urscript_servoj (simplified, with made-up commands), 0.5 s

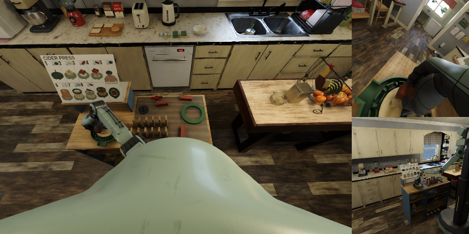R joints -47 33 59 27 -66 -49, 464 557 919, -1 0 -100, -1 100 0, 28, tips 19 33 148, 30 80 149, 9 80 149, -13 51 68. Torso joints 780. Base. Camera 97 2 1743, 50 1 -87, 3 -100 0
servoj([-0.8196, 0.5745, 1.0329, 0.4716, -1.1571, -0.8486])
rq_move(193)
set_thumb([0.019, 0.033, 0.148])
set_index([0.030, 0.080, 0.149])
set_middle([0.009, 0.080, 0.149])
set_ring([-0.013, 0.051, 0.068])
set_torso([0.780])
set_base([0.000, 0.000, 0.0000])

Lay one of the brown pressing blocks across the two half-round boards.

servoj([-0.8179, 0.5818, 0.9682, 0.4861, -1.1091, -0.8784])
rq_move(225)
set_thumb([0.021, 0.058, 0.140])
set_index([0.029, 0.068, 0.147])
set_middle([0.008, 0.069, 0.144])
set_base([0.000, 0.000, 0.0001])
